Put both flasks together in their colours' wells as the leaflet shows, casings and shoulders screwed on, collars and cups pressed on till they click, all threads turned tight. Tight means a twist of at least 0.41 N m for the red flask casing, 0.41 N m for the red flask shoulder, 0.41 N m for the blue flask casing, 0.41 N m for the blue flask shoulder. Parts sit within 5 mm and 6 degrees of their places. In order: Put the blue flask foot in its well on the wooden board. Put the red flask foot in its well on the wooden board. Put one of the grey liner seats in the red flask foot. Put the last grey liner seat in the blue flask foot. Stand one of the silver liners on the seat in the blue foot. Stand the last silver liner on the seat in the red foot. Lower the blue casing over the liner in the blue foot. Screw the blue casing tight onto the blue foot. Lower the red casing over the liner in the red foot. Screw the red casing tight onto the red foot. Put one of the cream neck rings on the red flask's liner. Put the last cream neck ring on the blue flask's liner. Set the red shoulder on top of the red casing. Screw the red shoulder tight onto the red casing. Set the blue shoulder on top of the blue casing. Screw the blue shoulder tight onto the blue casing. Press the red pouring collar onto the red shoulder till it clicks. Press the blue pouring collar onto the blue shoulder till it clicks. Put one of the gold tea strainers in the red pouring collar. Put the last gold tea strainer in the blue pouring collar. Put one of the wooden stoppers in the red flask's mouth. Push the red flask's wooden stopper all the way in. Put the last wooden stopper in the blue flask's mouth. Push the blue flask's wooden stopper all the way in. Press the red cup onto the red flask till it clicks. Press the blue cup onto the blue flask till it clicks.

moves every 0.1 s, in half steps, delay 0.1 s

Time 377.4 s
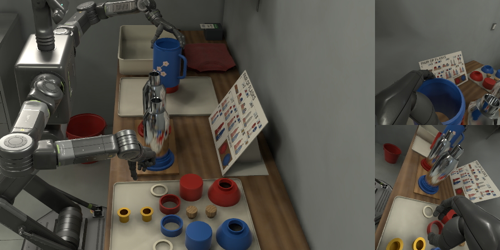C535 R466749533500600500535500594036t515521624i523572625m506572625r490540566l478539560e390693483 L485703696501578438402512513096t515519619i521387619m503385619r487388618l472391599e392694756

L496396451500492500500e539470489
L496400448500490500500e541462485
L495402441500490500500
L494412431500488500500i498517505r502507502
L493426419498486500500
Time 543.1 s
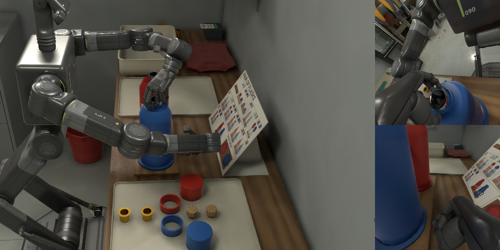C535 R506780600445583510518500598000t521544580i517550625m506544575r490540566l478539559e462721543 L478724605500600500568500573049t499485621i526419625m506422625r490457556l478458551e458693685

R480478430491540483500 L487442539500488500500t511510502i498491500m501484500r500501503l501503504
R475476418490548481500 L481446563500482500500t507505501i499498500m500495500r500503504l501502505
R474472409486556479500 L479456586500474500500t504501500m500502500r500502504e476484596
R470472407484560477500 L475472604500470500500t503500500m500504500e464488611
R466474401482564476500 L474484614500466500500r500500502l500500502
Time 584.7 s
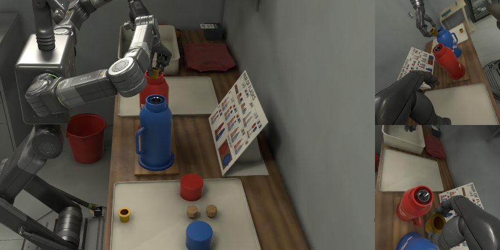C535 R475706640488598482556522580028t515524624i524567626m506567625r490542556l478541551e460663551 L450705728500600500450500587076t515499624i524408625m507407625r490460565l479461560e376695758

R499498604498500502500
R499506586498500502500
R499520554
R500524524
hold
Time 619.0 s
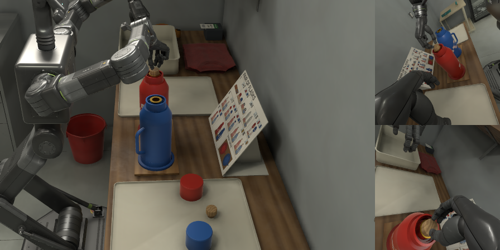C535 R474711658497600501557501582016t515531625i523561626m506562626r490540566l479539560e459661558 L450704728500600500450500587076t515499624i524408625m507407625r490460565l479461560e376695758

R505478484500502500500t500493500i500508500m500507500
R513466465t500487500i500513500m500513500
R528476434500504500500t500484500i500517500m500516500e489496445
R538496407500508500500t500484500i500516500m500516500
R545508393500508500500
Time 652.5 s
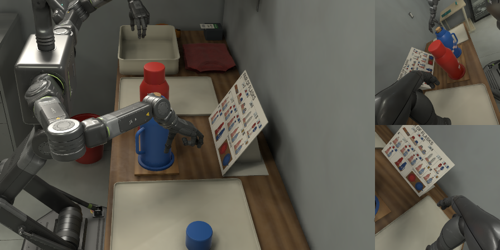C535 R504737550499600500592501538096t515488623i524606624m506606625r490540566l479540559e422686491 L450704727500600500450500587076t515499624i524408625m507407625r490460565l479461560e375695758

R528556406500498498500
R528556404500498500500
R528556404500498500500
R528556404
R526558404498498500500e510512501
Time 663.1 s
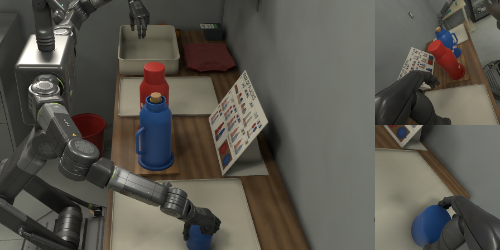C535 R519783498500600500591500542083t515498624i524596625m506597625r490540566l479540559e428705494 L450704727500600500450500587076t515499624i524408625m507407625r490460565l479461560e376695758

Rt500521500i499488501m500492500r500501498l500500499
Rt501536498i499482501m500486499r500500497l500500497
Rt502542496i498478501m500482499r500500497
Rt503540496r500500497
Rt503540495i498477500m500481498r500500497l501501498
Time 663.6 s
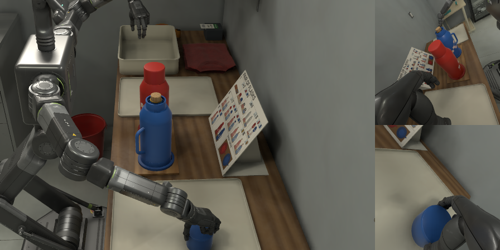C535 R519783498500600500591500542081t515500624i524596625m506596625r490540563l479540557e428705494 L450704727500600500450500587076t515499624i524408625m507407625r490460565l479461560e376695758

Rr500500497l501501498
Rr500500497l501501498
Rr500500497l500500498
hold
R500486502t503540496m500480499r500501498l500500498
R497462508
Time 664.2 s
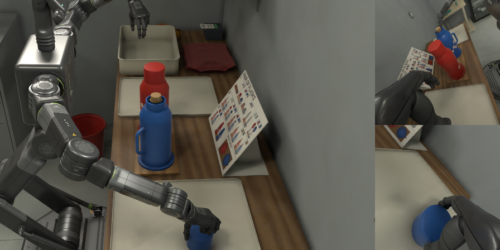C535 R519783498500600500591500542080t515501624i524596625m506596625r490540559l479540553e428705494 L450704727500600500450500587076t515499624i524408625m507407625r490460565l479461560e376695758

R492438521e481464486
R482424547500498502500r500501499l500501499
R474420566
R471422578498500504500
R471426582r499501499
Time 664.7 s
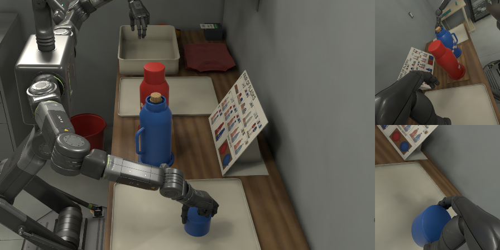C535 R515767509499600500591501542080t515500624i524596625m506596625r490541557l478542551e420695490 L450704727500600500450500587076t515499624i524408625m507407625r490460565l479461560e376695758

R471428582
R471428582500500504500
R471428580
R473428582e498476502
R471428582500500502500
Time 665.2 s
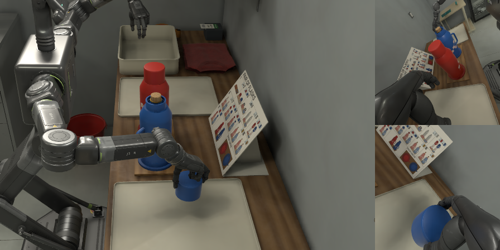C535 R508750528497600498591503542080t515500624i524596625m506596625r490542556l478542551e417692488 L450704727500600500450500587076t515499624i524408625m507407625r490460565l479461560e376695758

R471426584500500504500
R471428582
R471430580500500504500
R471430580
R471426582e528452524
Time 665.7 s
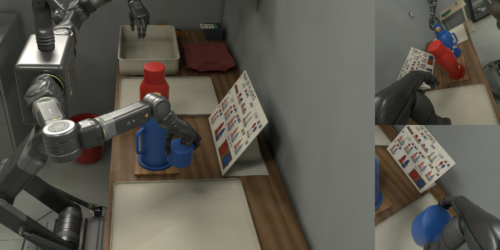C535 R500729551495600497591505542080t515500624i524596625m506596625r490542556l478542551e422683492 L450704727500600500450500587076t515499624i524408625m507407625r490460565l479461560e376695758

R471426582500500502500
R471428580500500504500
R471428582
R471428582
R471430580500500502500
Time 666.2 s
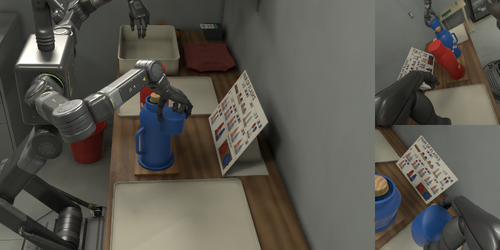C535 R492711573493600497591507541080t515500624i524596625m506596625r490542556l478542551e430670501 L450704728500600500450500587076t515499624i524408625m507407625r490460565l479461560e375695758

R469434582498500504500e527436555
R468440590e527432563
R466456593500500504500e529442565
R466474595e530452567
R471494582500500502500e525464560
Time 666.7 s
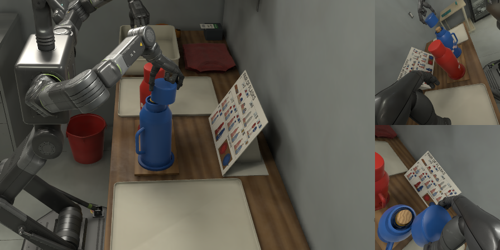C535 R483696596491599496591510541080t515500624i524596625m506596625r490542556l478542551e437654517 L450704728500600500450500587076t515499624i524408625m507407625r490460565l479461560e375695758

R479514552
R490522525
hold
hold
hold
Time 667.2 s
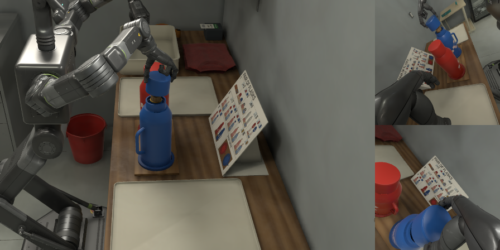C535 R480699607490599495590511541080t515500624i524596625m506596625r490542556l478542551e440652522 L450704728500600500450500586076t515499624i524408625m507407625r490460565l479461560e376695758

hold
hold
hold
hold
hold
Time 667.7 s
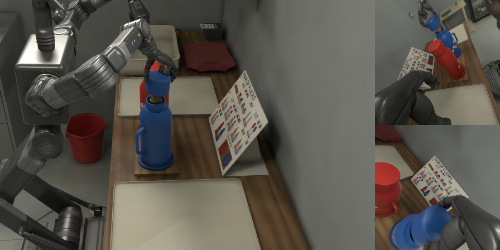C535 R480699607490599495590511541080t515500624i524596625m506596625r490542556l478542551e440652522 L450704728500600500450500586076t515499624i524408625m507407625r490460565l479461560e376695758

R500516496500500502500t504546493i497474500m500477498r500501499
R498532498t505551490i497471499m500475497
R498540498t505552490i497470499m500474497
R500534498502500502500t504552490
R500524496
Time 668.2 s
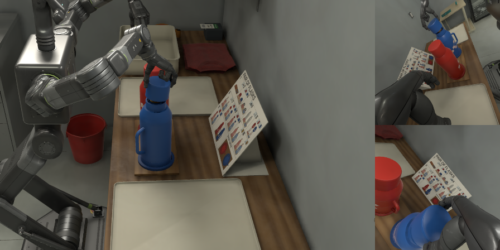C535 R480706607489599495590512541080t517501624i524596625m505596625r490543556l478542551e442655521 L450704728500600500450500587076t515499624i524408625m507407625r490460565l479461560e376695758

R498514496
R494508496
R492506495
R494502496t502552490
R494502496
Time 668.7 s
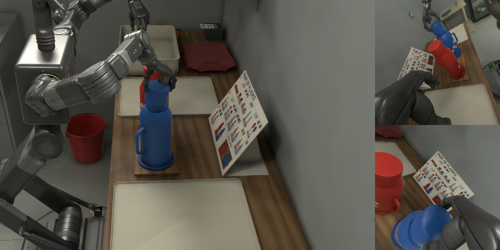C535 R479709606489599496590512541080t516501624i524596625m505596625r490543556l478542551e442656520 L450704728500600500450500587076t515499624i524408625m507407625r490460565l479461560e376695758

R494502496502500496500
R492502495505500490500e489496489
R495502494505500488500
R494500496505500488500
R496502498503500492500
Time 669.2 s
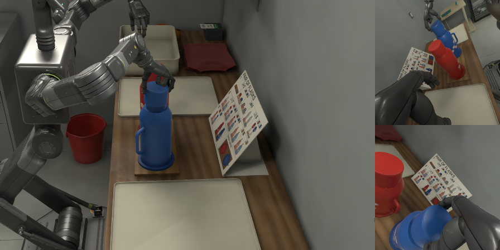C535 R478710605495600499591505541080t516501624i524596625m505596625r490543556l478542551e440656518 L450704728500600500450500587076t515499624i524408625m507407625r490460565l479461560e376695758

R500502498503500494500
R502506498
R500510496
R500512496
R500512498
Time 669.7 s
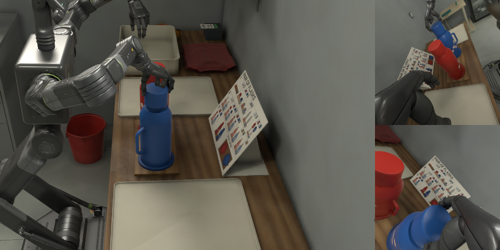C535 R478711606499600500591501541080t516501624i524596625m505596625r490543556l478542551e440657517 L450704728500600500450500586076t515499624i524408625m507407625r490460565l479461560e375695758

R500514498
R500514498
R500512498
R500510498t502552490m501474497
R500512498
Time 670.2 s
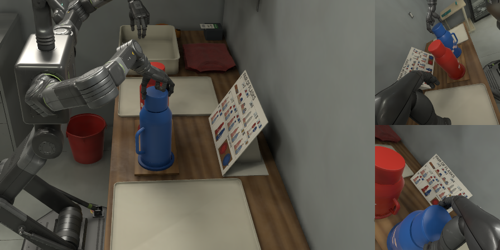C535 R477715606499600500591501542080t516501624i524596625m506596625r490543556l478542551e441659517 L450704728500600500450500587076t515499624i524408625m507407625r490460565l479461560e375695758

R500514498
R500518496
R500522496
R502526496
R502530496t504553489i498471499
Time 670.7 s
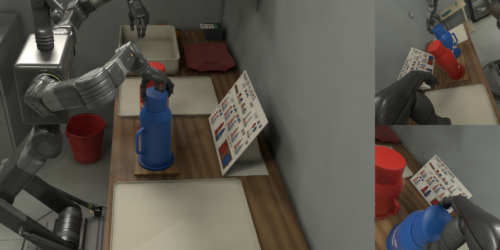C535 R477716606500600501591499541080t514501624i524596625m506596625r490543556l478542551e441659517 L449704728500600500450500587076t515499624i524408625m507407625r490460565l479461560e375695758

R502532496
hold
hold
R503522494
R503516494e498496502
R502510496e498496502
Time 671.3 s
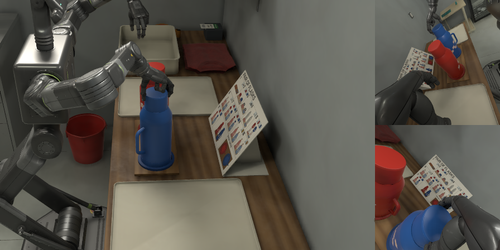C535 R477716606500600501591500541080t515501624i525595625m506596625r490543556l478542551e441659517 L449704728500600500450500586076t515499624i524408625m507407625r490460565l479461560e376695758

R500504496e500498502
R500498496e500498500
R500492496500498502500
R502492498500490502500
R502492500500480502500
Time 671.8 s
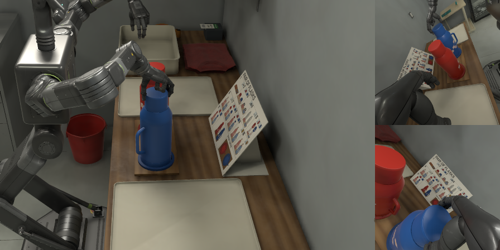C535 R477716606499600500591500542080t515501624i525596625m506596625r490543556l478542551e441659516 L450704728500600500450500587076t515499624i524408625m507407625r490460565l479461560e376695758

R502492500500468502500
R500494500500458500500
R500494498500454500500
R500494498500454502500
R500494498500454502500e501520488
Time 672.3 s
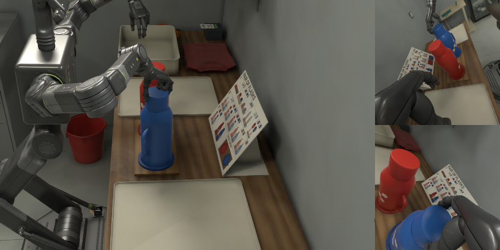C535 R478716606499600500575501566080t515501624i525596625m506596625r490543556l478542551e441664513 L450704728500600500450500587076t515499624i524408625m507407625r490460565l479461560e376695758

R498494498500454500500
R498494498500452500500
R498494498500454500500
R498494498500462500500
R498494498500474500500
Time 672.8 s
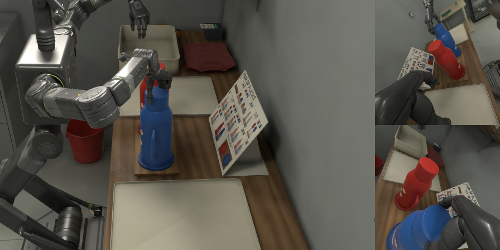C535 R478715606499600500538501592080t515501624i525596625m506596625r490543556l478542551e443672510 L450704728500600500450500586076t515499624i524408625m507407625r490460565l479461560e376695758

R498494498500486502500
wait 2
R498494498
Rt503541495i498478500m500480498
Rt501514501i499493501m500493500
R498492498t500499500i500501500m500501500
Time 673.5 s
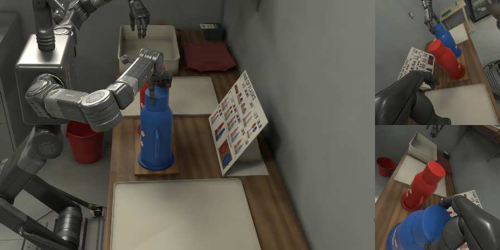C535 R478715606499600500530501596081t515500624i525596625m506597625r490543556l478542551e444673511 L450704728500600500450500587076t515499624i524408625m507407625r490460565l479461560e376695758

Rt500499500i500501500m500501500
Rt500499500i500502500m500502500
Rt500499500i500502500m500502500
R500494498t500496500i500505500m500506500r500499501l500499501
R500472496t500490498i499507499m500507500r500499502l500498504
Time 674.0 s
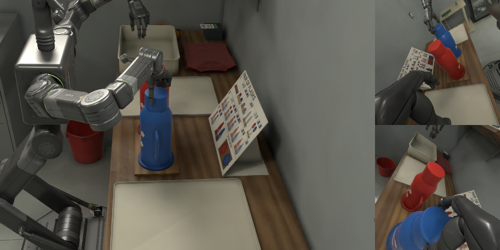C535 R478714606499600500530501595089t515495624i525599625m506599625r490543556l478542551e444673511 L450704728500600500450500587076t515499624i524408625m507407625r490460565l479461560e376695758

R497450488t500490498i499506499m500506500r500498506l500499503e490478501
R491438461t500494499r500499504l501499505
R484442432500502500500t501500500r500497504l501499504
R478454406500504500500t500503501r500498503l501499504
R473468393r500499503l500500502
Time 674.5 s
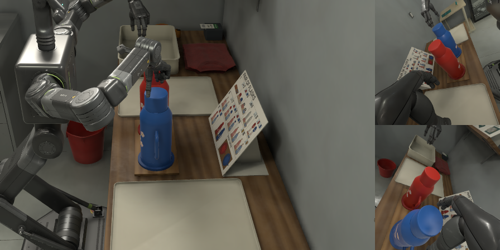C535 R476702597499600499531501595096t515486622i524606624m506606626r490540562l479539557e438670507 L450705728500600500450500586076t515499624i524408625m507407625r490460565l479461560e376695758

R473478391500504500500l500500502e431528442
R475478393e428526448
R475478395498504502500r500501501
R478482406r500501501
R484494428r500501501
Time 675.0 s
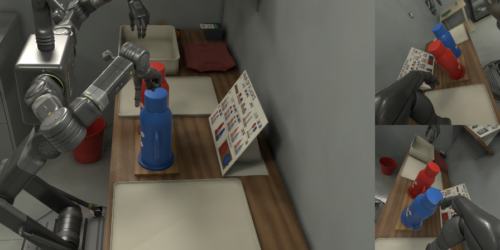C535 R468695567499600499534501594096t515488623i524606624m506606626r490540565l478539560e418680491 L450704727500600500450500587076t515499624i524408625m507407625r490460565l479461560e375695758

R490508455500502500500r500500501
R498510478r500500501
hold
hold
hold
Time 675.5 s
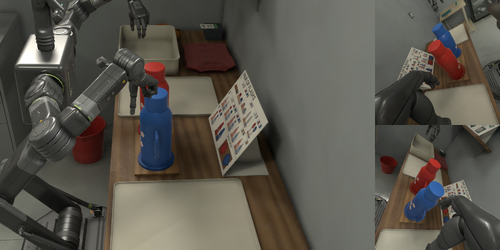C535 R467697561499600500535501594096t515488623i524606624m506606626r490540566l478539560e414683488 L450704727500600500450500586076t515499624i524408625m507407625r490460565l479461560e375695758

R500498500
hold
hold
hold
hold
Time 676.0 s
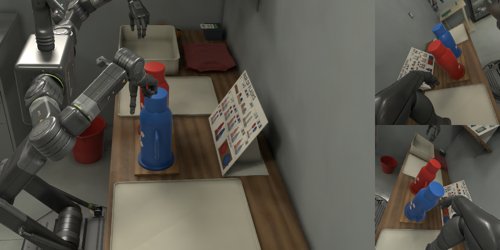C535 R467696561499600499535501594096t515488623i524606624m506606626r490540566l478539560e414683488 L450704727500600500450500587076t515499624i524408625m507407625r490460565l479461560e376695758

hold
hold
hold
hold
hold
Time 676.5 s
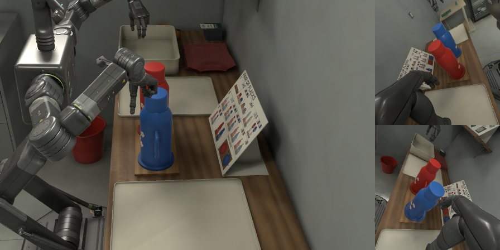C535 R467696561499600499535501594096t515488623i524606624m506606626r490540566l478539560e414683488 L450704727500600500450500587076t515499624i524408625m507407625r490460565l479461560e376695758

done
